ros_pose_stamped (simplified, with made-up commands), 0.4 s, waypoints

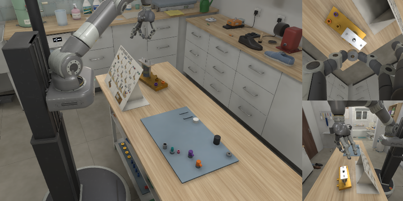R 510 555 350, -1 0 -100, -89 45 1, 20, tips 0 -23 175, 30 95 176, 0 20 177, -30 95 176. Base. Camera 268 -1061 936, 14 81 -57, 99 -17 0
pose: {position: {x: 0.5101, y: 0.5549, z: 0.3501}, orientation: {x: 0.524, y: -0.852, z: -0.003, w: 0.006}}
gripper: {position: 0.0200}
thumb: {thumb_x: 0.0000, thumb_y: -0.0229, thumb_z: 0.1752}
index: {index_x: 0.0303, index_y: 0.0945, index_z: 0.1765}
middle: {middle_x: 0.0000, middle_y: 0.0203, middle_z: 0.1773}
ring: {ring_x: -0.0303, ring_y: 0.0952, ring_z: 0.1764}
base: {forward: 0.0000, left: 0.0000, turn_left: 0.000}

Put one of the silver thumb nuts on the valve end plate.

pose: {position: {x: 0.4896, y: 0.6126, z: 0.2538}, orientation: {x: 0.550, y: -0.835, z: -0.003, w: 0.003}}
gripper: {position: 0.0054}
thumb: {thumb_x: 0.0000, thumb_y: -0.0104, thumb_z: 0.1708}
index: {index_x: 0.0303, index_y: 0.0944, index_z: 0.1766}
middle: {middle_x: 0.0000, middle_y: 0.0003, middle_z: 0.1694}
ring: {ring_x: -0.0303, ring_y: 0.0950, ring_z: 0.1765}
